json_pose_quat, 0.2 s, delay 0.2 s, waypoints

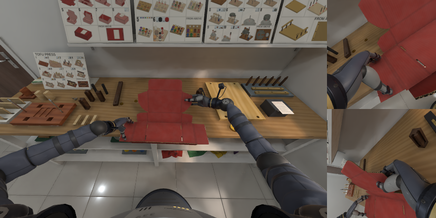R 639 -143 993, -4 99 -10, 92 0 -40, 9, tips 15 35 124, 21 59 126, 4 59 125, -12 60 121, -27 61 109. L 499 222 856, 1 -21 -98, -99 16 -5, 96, tips 15 13 122, 21 -106 124, 4 -109 125, -13 -107 122, -28 -104 102. Base. Head 0 48. Camera 125 -1 1471, 67 0 -74, 0 -100 0
{"right": {"position": [0.639, -0.143, 0.993], "rotation": [0.569, -0.613, -0.418, -0.355], "gripper": 0.009, "thumb": [0.015, 0.035, 0.124], "index": [0.021, 0.059, 0.126], "middle": [0.004, 0.059, 0.125], "ring": [-0.012, 0.060, 0.121], "little": [-0.027, 0.061, 0.109]}, "left": {"position": [0.499, 0.222, 0.856], "rotation": [0.064, 0.643, -0.759, 0.086], "gripper": 0.096, "thumb": [0.015, 0.013, 0.122], "index": [0.021, -0.106, 0.124], "middle": [0.004, -0.109, 0.125], "ring": [-0.013, -0.107, 0.122], "little": [-0.028, -0.104, 0.102]}, "base": [0.000, 0.000, 0.000], "head": [0.002, 0.839]}

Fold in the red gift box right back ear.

{"right": {"position": [0.642, -0.142, 0.991], "rotation": [0.570, -0.613, -0.417, -0.354], "gripper": 0.008, "index": [0.020, 0.058, 0.125], "ring": [-0.012, 0.059, 0.121]}, "left": {"position": [0.498, 0.222, 0.842], "rotation": [0.072, 0.646, -0.756, 0.080], "gripper": 0.091, "thumb": [0.014, 0.008, 0.123], "index": [0.021, -0.105, 0.124], "middle": [0.003, -0.095, 0.127], "little": [-0.028, -0.104, 0.103]}, "base": [0.000, 0.000, 0.001], "head": [0.005, 0.838]}
